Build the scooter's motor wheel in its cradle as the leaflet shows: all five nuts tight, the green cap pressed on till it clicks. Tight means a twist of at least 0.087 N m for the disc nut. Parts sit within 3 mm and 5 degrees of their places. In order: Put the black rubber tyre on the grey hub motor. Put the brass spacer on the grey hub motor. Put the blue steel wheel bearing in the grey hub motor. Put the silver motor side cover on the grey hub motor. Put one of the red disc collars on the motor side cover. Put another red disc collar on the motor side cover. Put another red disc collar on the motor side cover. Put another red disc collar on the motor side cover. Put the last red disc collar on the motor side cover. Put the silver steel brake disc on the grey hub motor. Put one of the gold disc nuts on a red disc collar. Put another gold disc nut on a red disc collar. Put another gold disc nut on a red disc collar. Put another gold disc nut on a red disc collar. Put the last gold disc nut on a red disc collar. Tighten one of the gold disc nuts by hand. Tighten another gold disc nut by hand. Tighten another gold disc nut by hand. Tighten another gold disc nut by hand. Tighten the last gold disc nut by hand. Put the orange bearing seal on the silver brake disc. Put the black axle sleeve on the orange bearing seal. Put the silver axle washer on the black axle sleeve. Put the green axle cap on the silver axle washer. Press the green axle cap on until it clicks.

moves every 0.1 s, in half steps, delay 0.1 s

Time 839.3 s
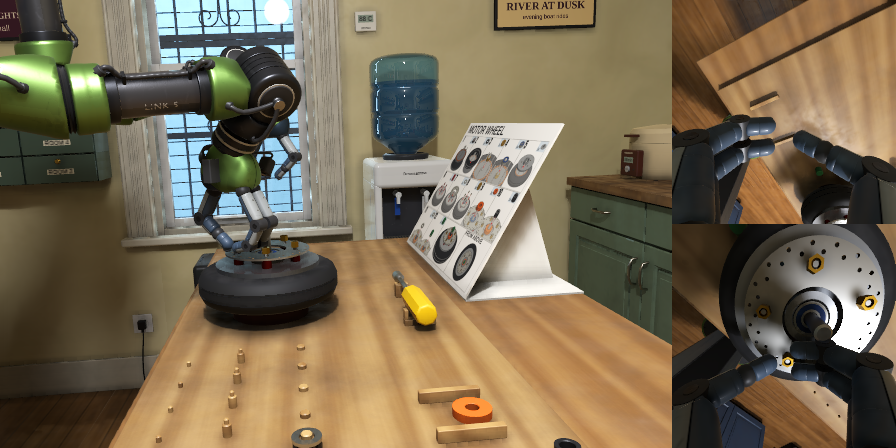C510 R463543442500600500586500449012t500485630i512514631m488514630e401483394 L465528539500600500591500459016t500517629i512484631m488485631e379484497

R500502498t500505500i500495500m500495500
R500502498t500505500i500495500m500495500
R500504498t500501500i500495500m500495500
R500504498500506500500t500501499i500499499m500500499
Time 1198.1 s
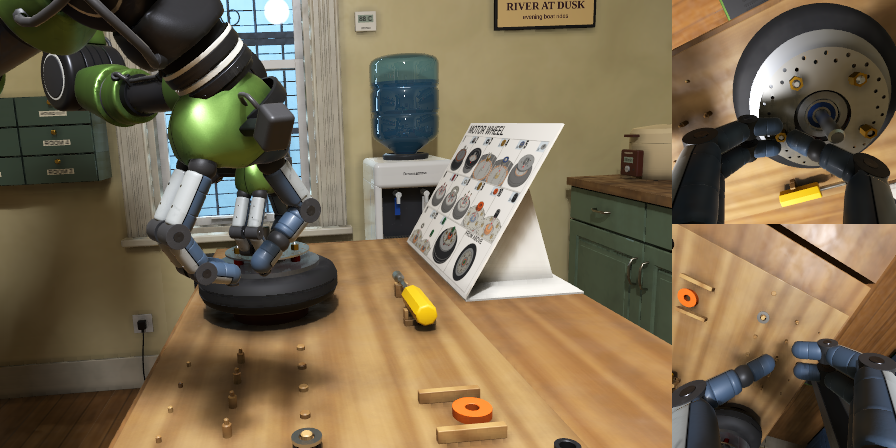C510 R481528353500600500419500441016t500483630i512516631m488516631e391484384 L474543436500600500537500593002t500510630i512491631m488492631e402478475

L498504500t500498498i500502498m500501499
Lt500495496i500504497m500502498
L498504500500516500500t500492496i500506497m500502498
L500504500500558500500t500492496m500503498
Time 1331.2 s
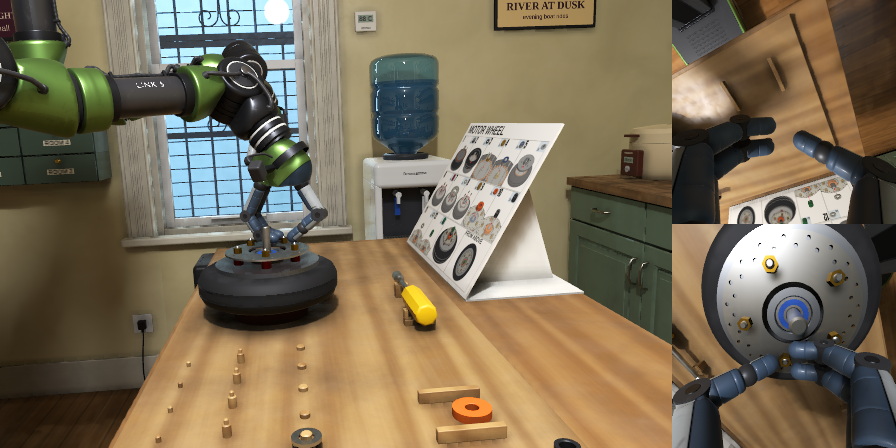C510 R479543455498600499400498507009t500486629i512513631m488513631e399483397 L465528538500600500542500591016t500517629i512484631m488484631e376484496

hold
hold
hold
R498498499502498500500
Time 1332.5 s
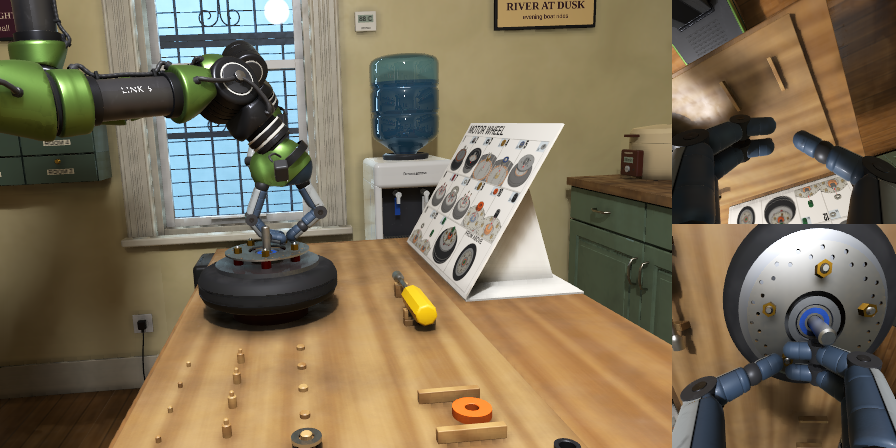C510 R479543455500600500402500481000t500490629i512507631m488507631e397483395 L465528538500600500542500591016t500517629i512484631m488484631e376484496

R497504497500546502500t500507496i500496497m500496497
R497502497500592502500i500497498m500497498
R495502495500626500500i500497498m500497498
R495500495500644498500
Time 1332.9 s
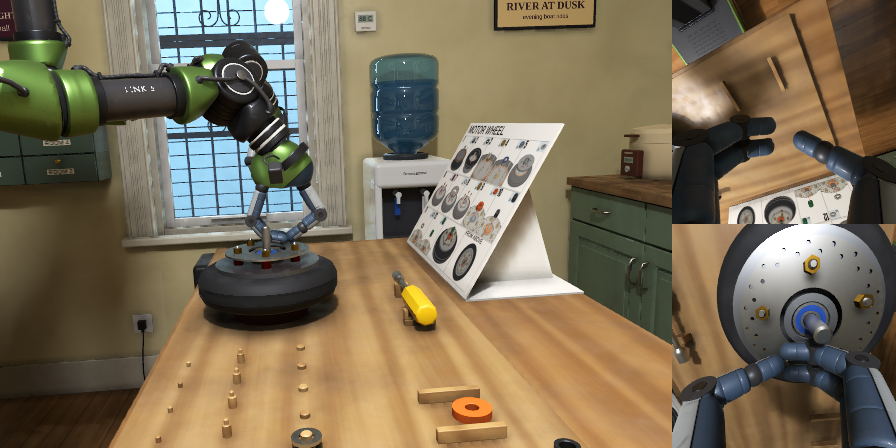C510 R479544455499600500400499510000t500492628i512505629m488506629e400483398 L465528538500600500542500591016t500517629i512484631m488484631e376484496

R495500495498648499500
R495500495498650499500
R493500498498650499500
R493500498498644499500
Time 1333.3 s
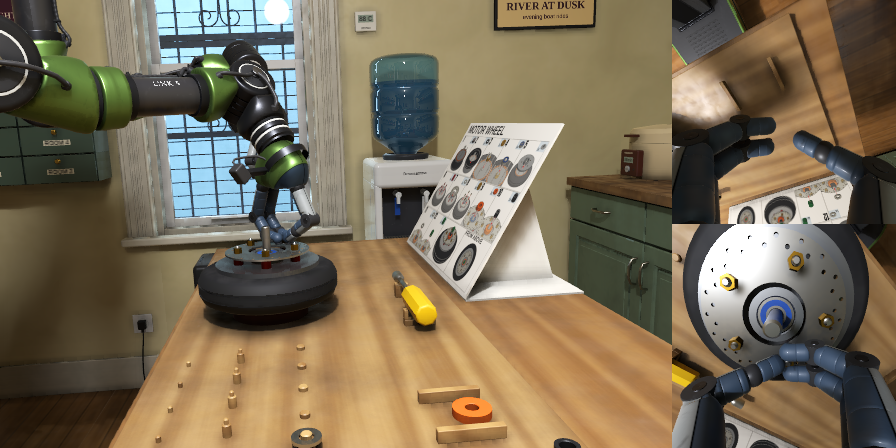C510 R479544454500600501439499579000t500492627i512505628m488506629e408479408 L465528538500600500542500591016t500517629i512484631m488484631e376484496

R495498497496604501500
R496498499496558501500
hold
hold
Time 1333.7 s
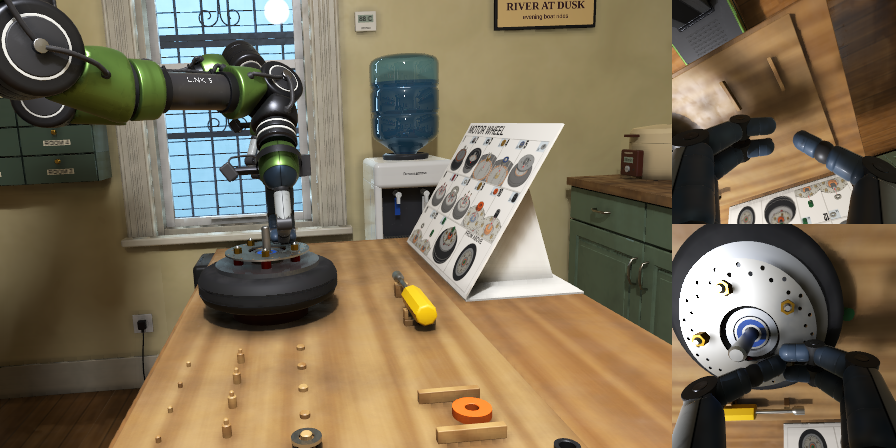C510 R478544454500600500489500599000t500493627i512505628m488506629e414476412 L465528538500600500542500591016t500517629i512484631m488484631e376484496

hold
hold
R498496500t500504498i500499500
R498492500500494500500t500499500i500503501m500501500
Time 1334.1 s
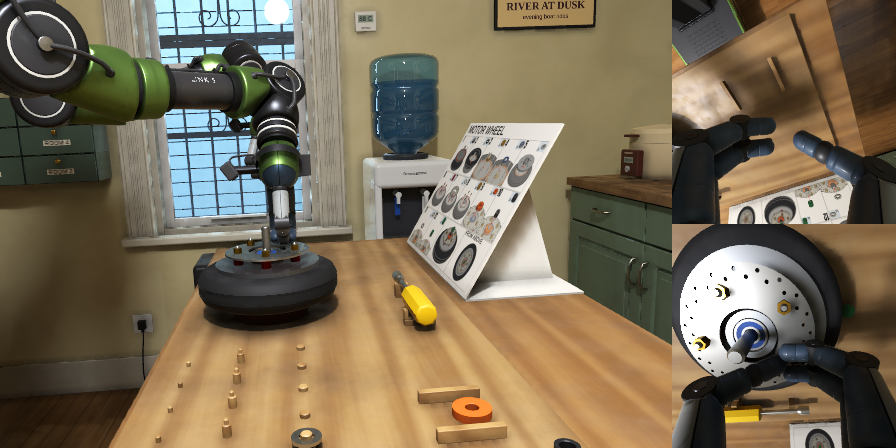C510 R478544454500600499491501600000t500493627i512505628m488506629e415476413 L465528538500600500542500591016t500517629i512484631m488484631e376484496

R498492500502454500500t500495502i500506502m500505501
R500494502502410500500t500494502i500507502m500506501
R500498500500374500500t500494502i500507502m500506501
R500498500500358500500t500497501m500503501
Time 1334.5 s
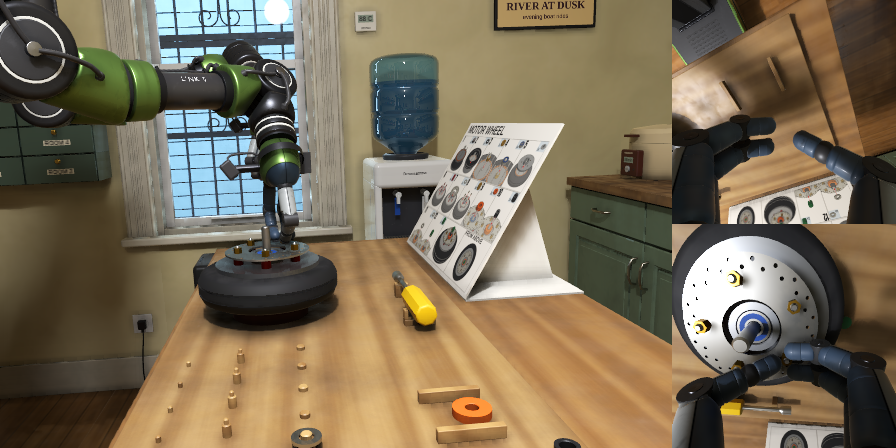C510 R479543455500600500454499589007t500487629i512511630m488511630e410478409 L465528538500600500542500591016t500517629i512484631m488484631e376484496

R500498498500352498500i500502500
R500498498500350498500
R500498500500352498500
R502498500501360498500
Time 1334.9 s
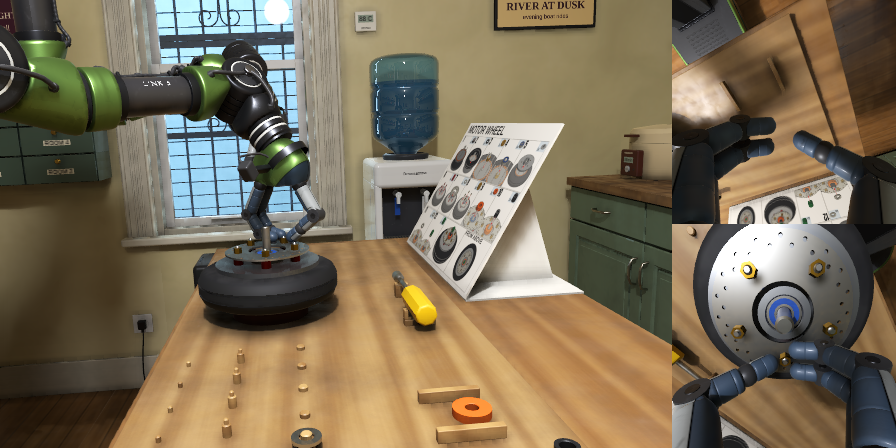C510 R479543455498600499403499526010t500486629i512513630m488513631e400482399 L465528538500600500542500591016t500517629i512484631m488484631e376484496

R502496501501398496500
hold
R500498500503478497500
hold
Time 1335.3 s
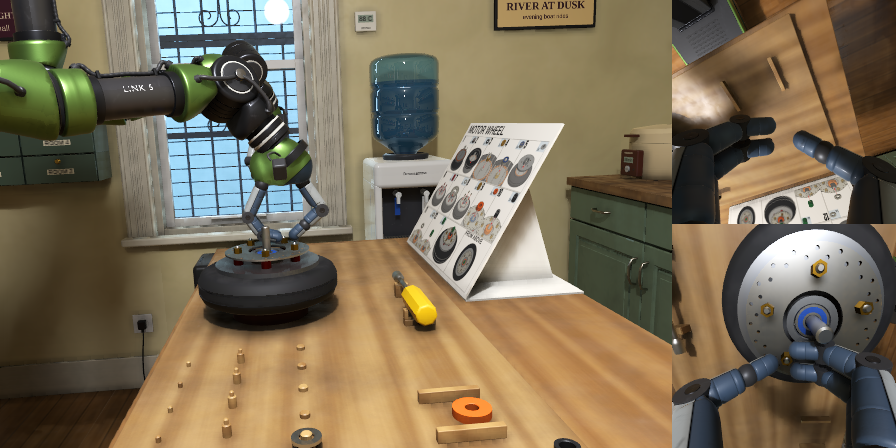C510 R479543455501600499402500482010t500486629i512513630m488513631e397483395 L465528538500600500542500591016t500517629i512484631m488484631e376484496

hold
hold
hold
R498500499t500505500i500496501m500495500
hold
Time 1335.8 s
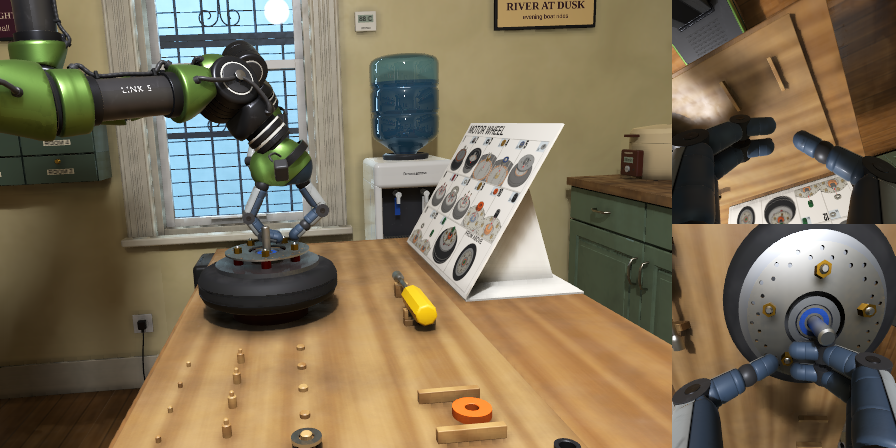C510 R479543455500600500402500481008t500487630i512512630m488512631e397483395 L465528538500600500542500591016t500517629i512484631m488484631e376484496

R498502499t500505500i500495500m500495500
R498504499i500494500m500495500
Rt500501499i500499499m500499499
R497504497500508500500t500503497i500499498m500498498
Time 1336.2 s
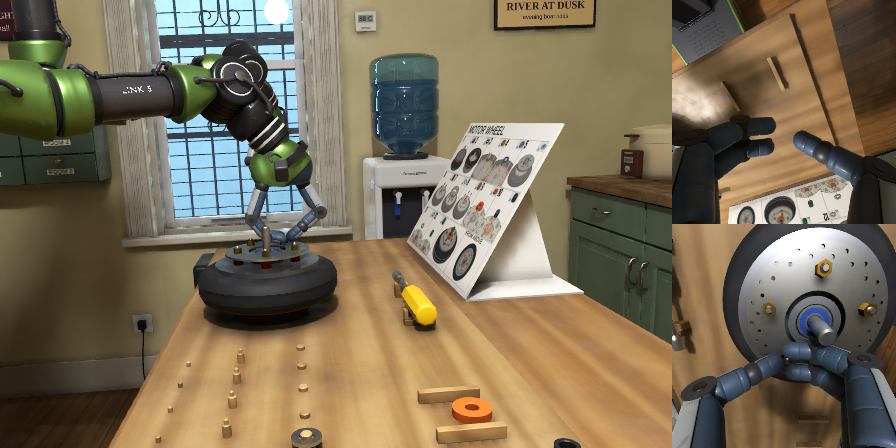C510 R479543455500600500402500481000t500491630i512507631m488507631e397483395 L465528538500600500542500591016t500517629i512484631m488484631e376484496

R497504495498546500500t500506496i500498497m500496497
R497504495499590502500t500507496i500496498m500495497
R497502495500626500500
R495502495500644498500
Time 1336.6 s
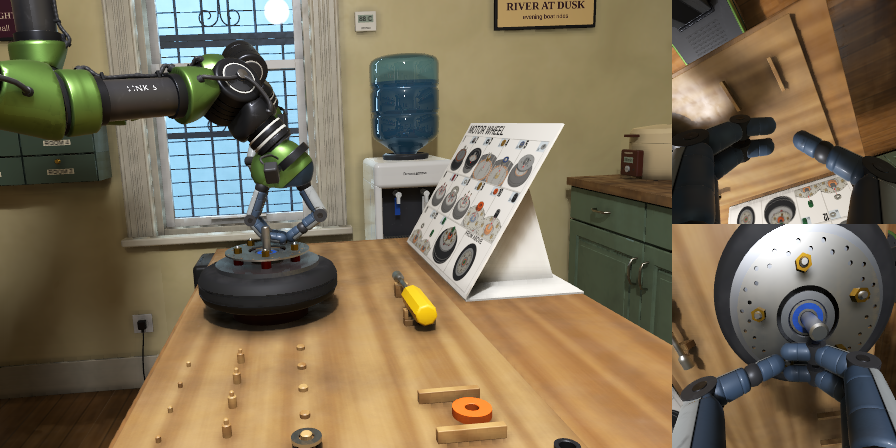C510 R479544455499600500402499519000t500492628i512505629m488506629e400483398 L465528538500600500542500591016t500517629i512484631m488484631e376484496

R495500495500650498500
R493500496498650499500
R493500496498650500500
R491500498498642500500
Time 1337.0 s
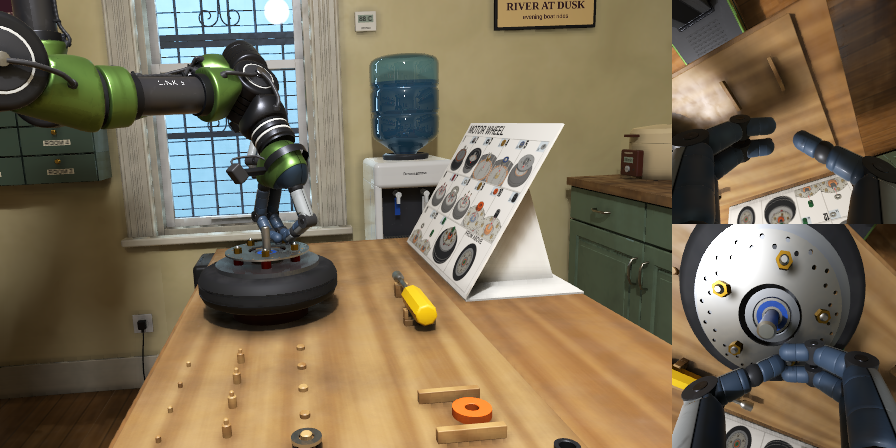C510 R479544454500600501448499585000t500493627i512505628m488504628e409479408 L465528538500600500542500591016t500517629i512484631m488484631e376484496

R493500498496604501500
R494498500496558501500
hold
Rt500505497i500498499m500498499
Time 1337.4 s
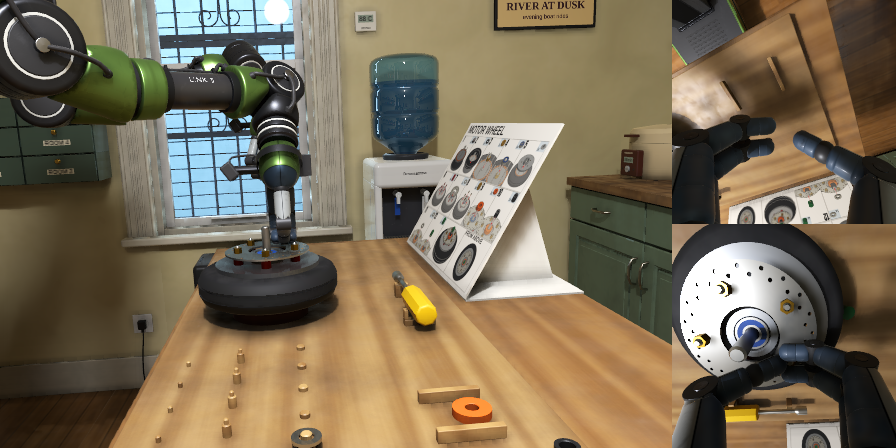C510 R479544454500600500490500600000t500494627i512504629m488504628e414476412 L465528538500600500542500591016t500517629i512484631m488484631e376484496

R496500501500502500500
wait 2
R497496503t500504499i500499500m500499500
R497492503500492500500t500499500i500503501m500503501
R499492502500454500500t500494502i500507502m500507502
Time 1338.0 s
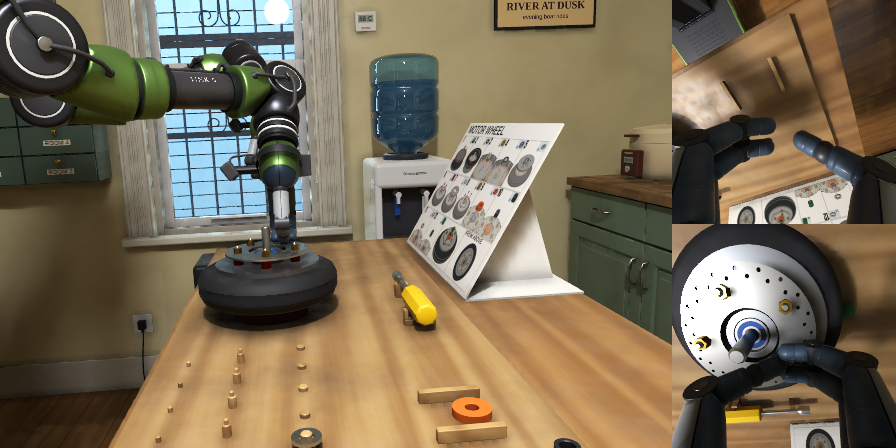C510 R479544454500600500491500600000t500494628i512504629m488504628e414476412 L465528538500600500542500591016t500517629i512484631m488484631e376484496

R499494502500410500500t500493502i500508502m500508502
R499498502500374500500t500494502i500508502m500508502
R500498500500358500500t500497501m500506502
R500498500500352498500i500501500m500502500
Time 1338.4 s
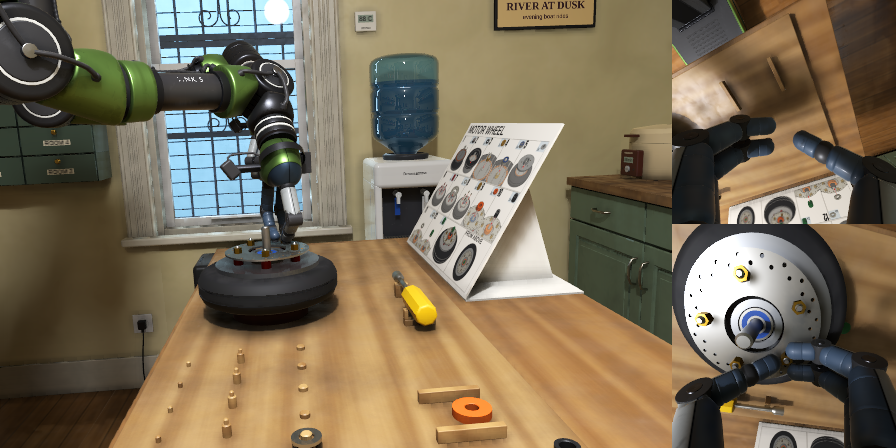C510 R479543455499600500446499584008t500487630i512512631m488512630e407480407 L465528539500600500542500591016t500517629i512484631m488484631e376484496

R501498498500350498500
R500498500501350498500m500499500
R502498500501358498500
R502496500503398495500
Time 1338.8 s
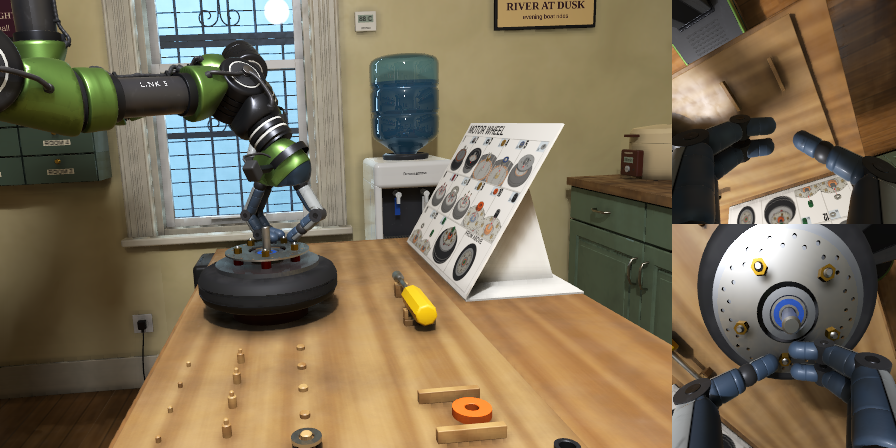C510 R479543455498600499401498516009t500486630i512513631m488513630e399483398 L465528538500600500542500591016t500517629i512484631m488484631e376484496

R502496500503444495500
hold
hold
hold
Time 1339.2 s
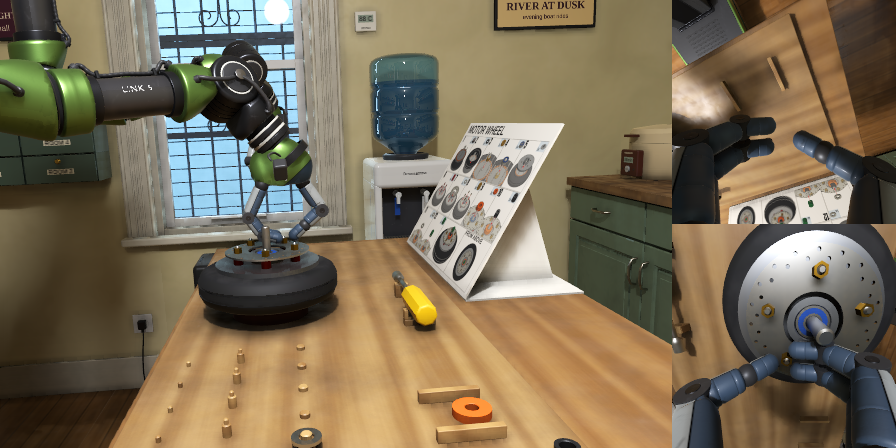C510 R479543455500600499402500482009t500486630i512513631m488512631e397483395 L465528538500600500542500591016t500517629i512484631m488484631e376484496

hold
R498500499t500505500i500495500m500495500
R498502499
Rt500505500i500495500m500495500
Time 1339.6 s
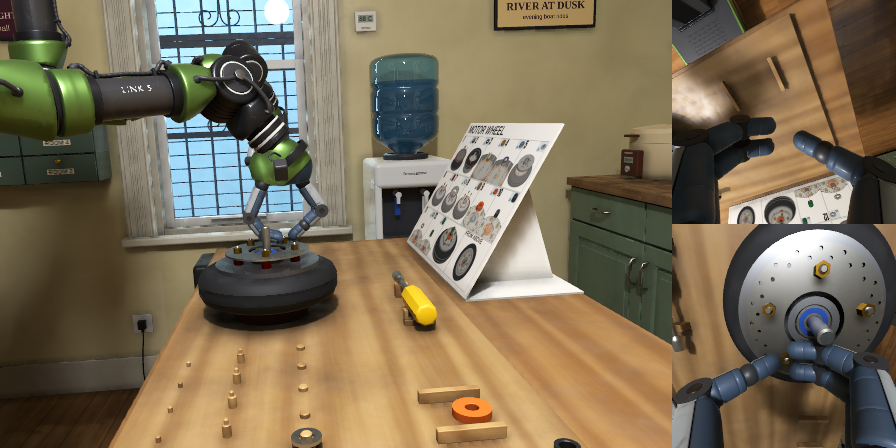C510 R479543455500600500402500482003t500490630i512510631m488509631e397483395 L465528538500600500542500591016t500517629i512484631m488484631e376484496

R498504500500498500500t500503500i500495500m500495500
Rt500502498i500499499m500499499
R498504499500506500500t500504497i500498498m500498498
R497504497500546500500t500506495i500497497m500496497
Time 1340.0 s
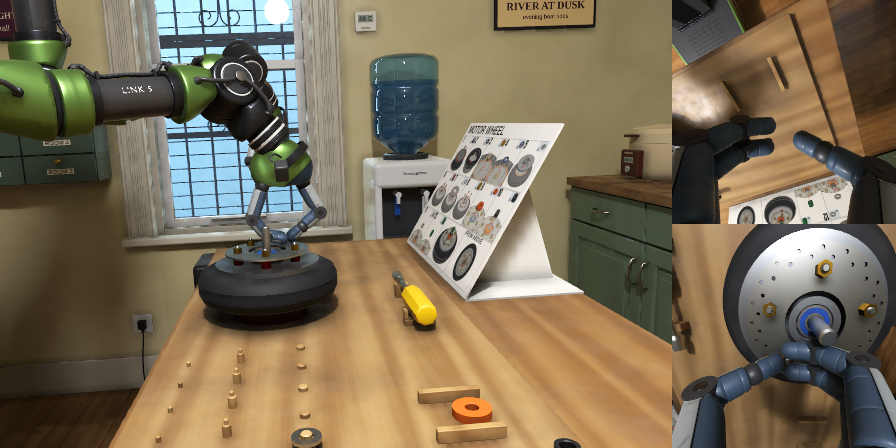C510 R479543455500600500402500482000t500491629i512507630m488507630e397483395 L465528538500600500542500591016t500517629i512484631m488484631e376484496

R497504497500592500500t500507496i500496498m500496497
R495502495500628500500
R495500495500644500500m500496498
R495500495500648498500
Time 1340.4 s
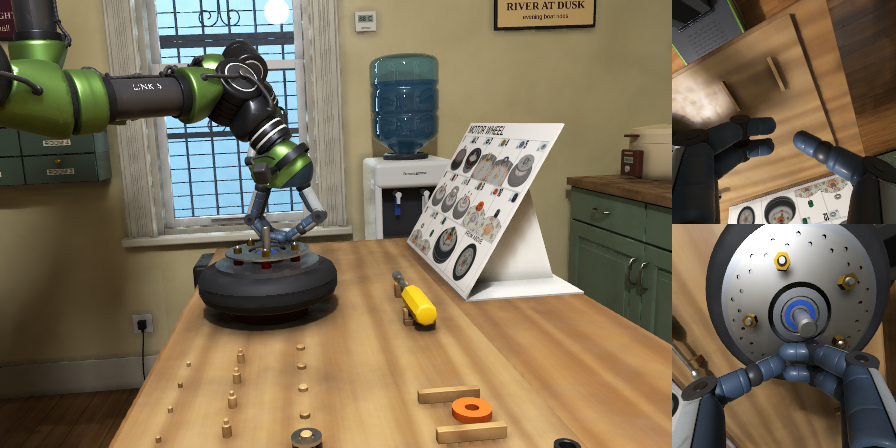C510 R479544454499600501408499539000t500493628i512505629m488506629e402482401 L465528538500600500542500591016t500517629i512484631m488484631e376484496

R493500498498650499500
R493500498498650499500
R493500498498642500500
R495500497496604501500
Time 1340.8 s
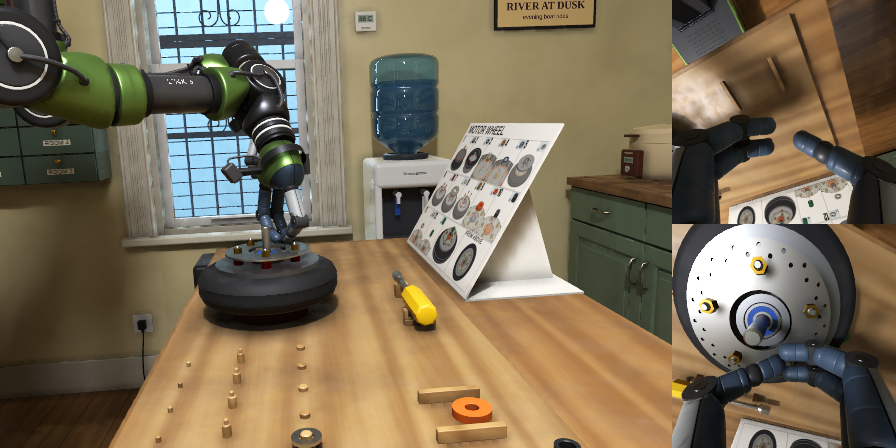C510 R479544454501600501466499594000t500493628i512505629m488505629e411478410 L465528538500600500542500591016t500517629i512484631m488484631e376484496

R496500499
R498500500498524500500
hold
R498500500500502500500
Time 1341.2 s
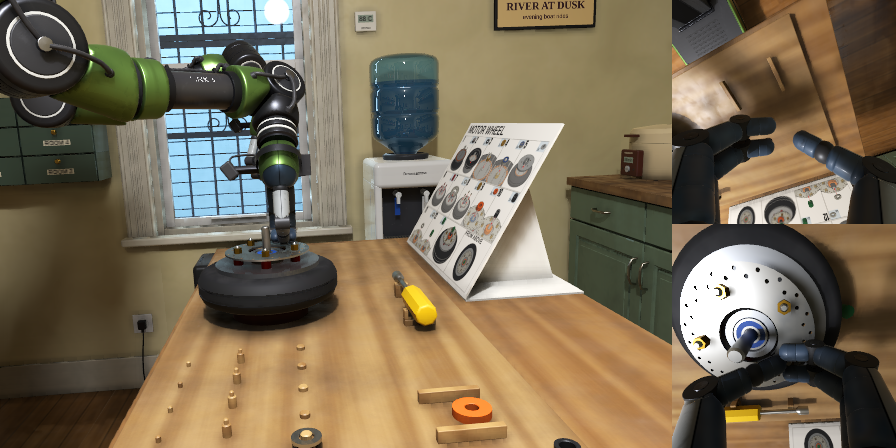C510 R478544454500600500491500600000t500493628i512505629m488505629e414476413 L465528538500600500542500591016t500517629i512484631m488484631e376484496

hold
R498498500t500504498i500499500m500498499
R498496500t500500499i500503500m500502500
R498494500500476500500t500495501i500506501m500506501
R499494502500432500500t500493502i500507502m500507502
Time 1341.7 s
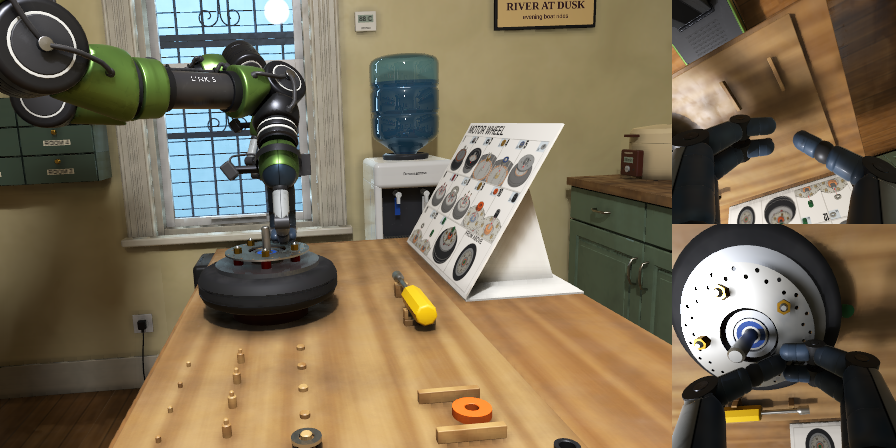C510 R479543454500600500489500599000t500492628i512506628m488507629e414476412 L465528538500600500542500591016t500517629i512484631m488484631e376484496

R500496502500388500500t500494502i500507503m500506502
R500498500500364500500t500497501m500503501
R500498498500354500500i500502500
R500498498500352498500
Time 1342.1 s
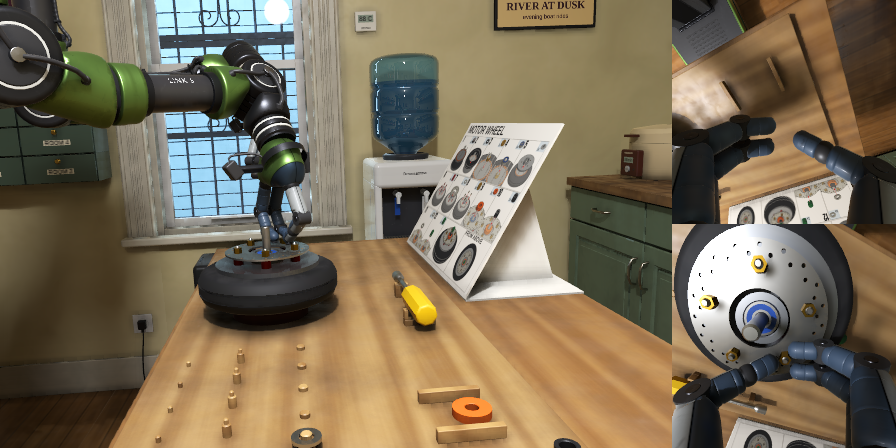C510 R479543455499600500430499571009t500486630i512513631m488513631e406480406 L465528539500600500542500591016t500517629i512484631m488484631e376484496

R500498500501350498500
R500498500501350498500
R502496500501376498500i500499500
R502496500503422495500
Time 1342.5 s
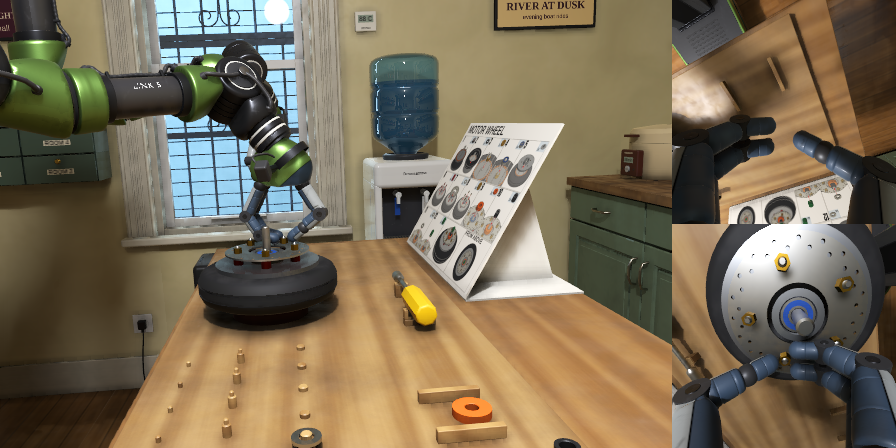C510 R479543455499600499400499497009t500486630i512513630m488513631e398483397 L465528538500600500542500591016t500517629i512484631m488484631e376484496

hold
hold
hold
hold
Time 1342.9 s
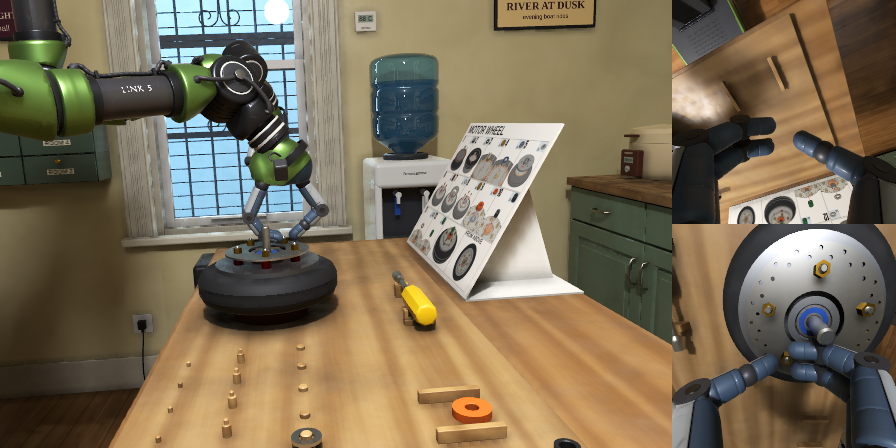C510 R479543455500600500402500481009t500486630i512512630m488513631e397483395 L465528538500600500542500591016t500517629i512484631m488484631e376484496

R498500499500500500500t500504500i500496500m500496500
R498502499t500505500i500495500m500495500
Rt500505500i500495500m500495500
R500504498i500495500m500495500
R498504499t500501499i500500499m500499499
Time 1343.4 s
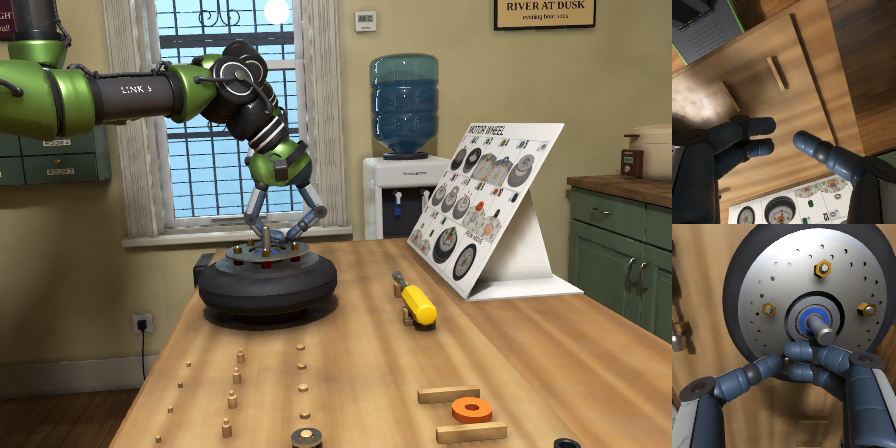C510 R479543455500600500402500481000t500490630i512507631m488508631e397483395 L465528538500600500542500591016t500517629i512484631m488484631e376484496

R498504499500508500500t500504497i500499498m500498498
R497504497500546500500t500506496i500497498m500496497
R497504495500590502500t500507496i500496498
R497502495500626500500m500496497
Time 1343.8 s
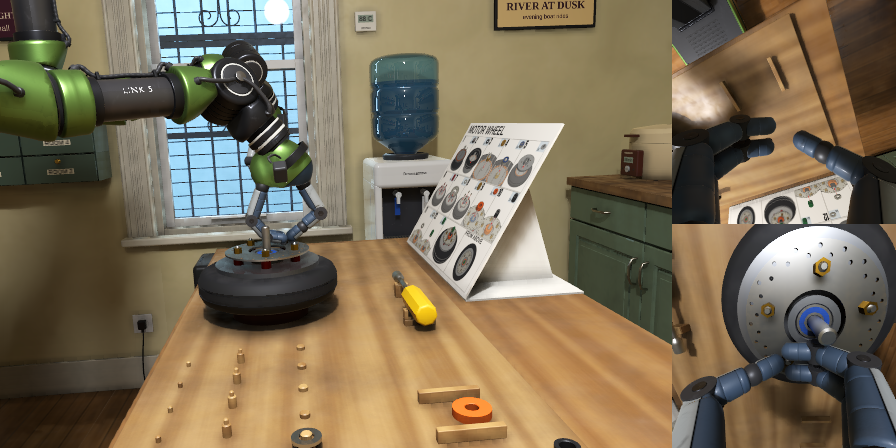C510 R479544455500600500400500493000t500492628i512506629m488506629e398483397 L465528538500600500542500591016t500517629i512484631m488484631e376484496

R495502495500642500500m500497499
R493500496498648499500t500504498i500499500m500498500
R493500498498650499500m500499500
R491500498498652499500
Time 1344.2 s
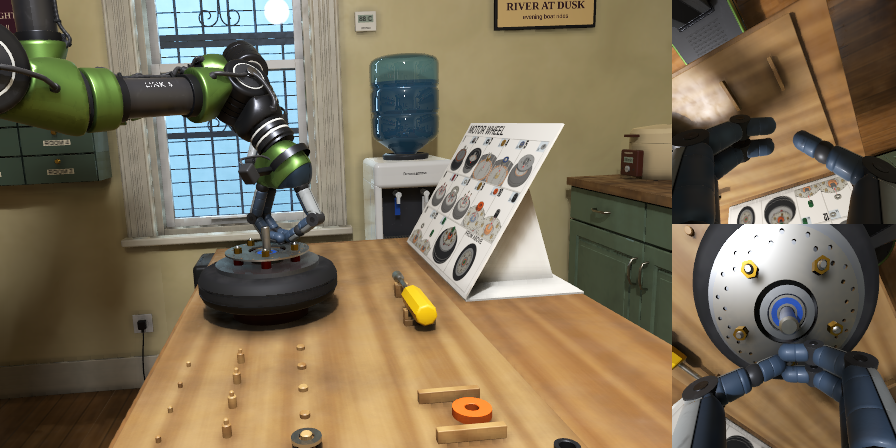C510 R479544454499600501424499565000t500493628i512504628m488504629e406480406 L465528538500600500542500591016t500517629i512484631m488484631e376484496

R493500498498644499500
R494500500496604501500
R496500499496558501500
hold
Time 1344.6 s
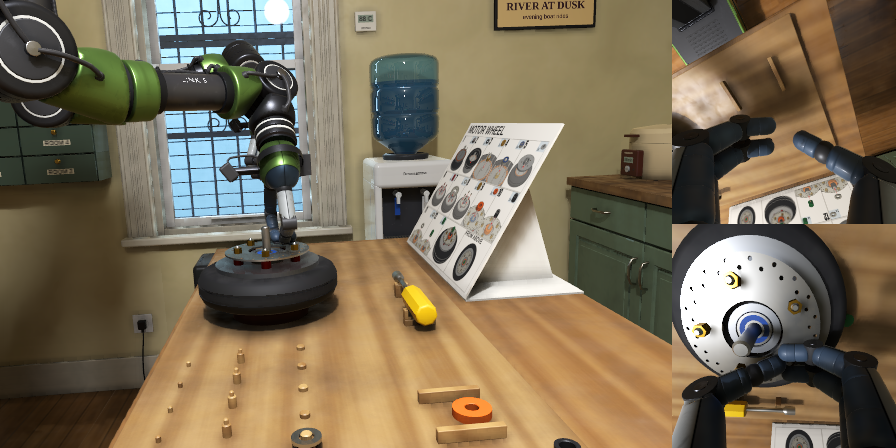C510 R479544454501600500485500599000t500493627i512504628m488504628e414476412 L465528538500600500542500591016t500517629i512484631m488484631e376484496

hold
hold
hold
R499496502t500502499i500501500m500500501
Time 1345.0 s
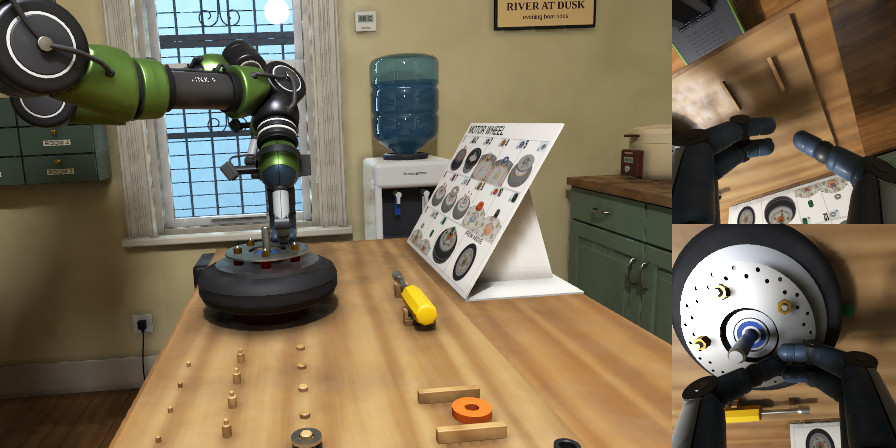C510 R479544454500600499491501600000t500493627i512504628m488504628e415476413 L465528538500600500542500591016t500517629i512484631m488484631e376484496

R497492503t500498500i500505501m500504501
Rt500493502i500509502m500509502
Rt500491502i500510503m500510502
Ri500509502m500509501
